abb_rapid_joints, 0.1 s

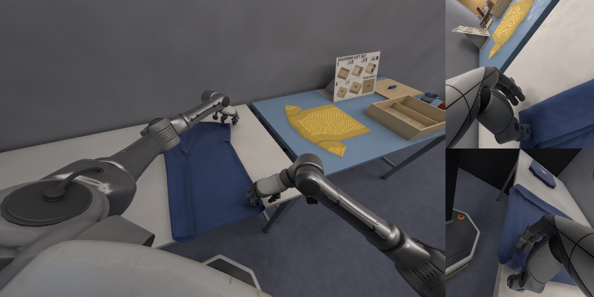R joints 36 35 -53 124 75 -77 -36, 422 -20 43, 0 0 -100, -41 91 0, 52, tips 13 17 134, 25 85 135, 7 85 135, -11 86 131. L joints 54 32 -38 54 67 -53 -43, 840 278 36, 19 14 -97, -59 81 0, 44, tips 14 -20 134, 25 -81 136, 7 -81 135, -11 -81 131. Torso joints 746. Base. Head 22 48. Camera 130 30 642, 62 25 -75, 38 -93 0
T_ROB_R: MoveAbsJ [36.4,35.1,-52.6,123.9,74.7,-77.3,-35.9], vmax, fine, tool0;
T_ROB_R: g_MoveTo 52.0;
T_ROB_R: Set_thumb [13.0,16.8,134.2];
T_ROB_R: Set_index [24.7,84.7,134.9];
T_ROB_R: Set_middle [6.6,85.3,135.1];
T_ROB_R: Set_ring [-11.3,85.7,131.4];
T_ROB_L: MoveAbsJ [53.6,32.4,-37.8,54.2,67.3,-52.6,-42.8], vmax, fine, tool0;
T_ROB_L: g_MoveTo 44.2;
T_ROB_L: Set_thumb [13.7,-20.5,133.8];
T_ROB_L: Set_index [25.2,-80.9,135.8];
T_ROB_L: Set_middle [6.8,-80.9,135.3];
T_ROB_L: Set_ring [-11.4,-81.3,131.4];
Set_torso [745.6];
Set_base [0.0,0.0,0.0];
Set_head [22.1,47.9];

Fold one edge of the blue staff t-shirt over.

T_ROB_R: MoveAbsJ [35.7,34.9,-53.3,122.9,73.8,-76.6,-37.0], vmax, fine, tool0;
T_ROB_R: g_MoveTo 52.3;
T_ROB_R: Set_thumb [12.6,16.6,134.1];
T_ROB_R: Set_index [24.6,84.8,134.9];
T_ROB_R: Set_ring [-11.3,85.2,131.4];
T_ROB_L: MoveAbsJ [53.5,31.6,-37.9,52.7,67.4,-51.7,-43.8], vmax, fine, tool0;
T_ROB_L: g_MoveTo 43.9;
T_ROB_L: Set_thumb [13.5,-20.2,134.0];
T_ROB_L: Set_index [25.1,-81.3,135.9];
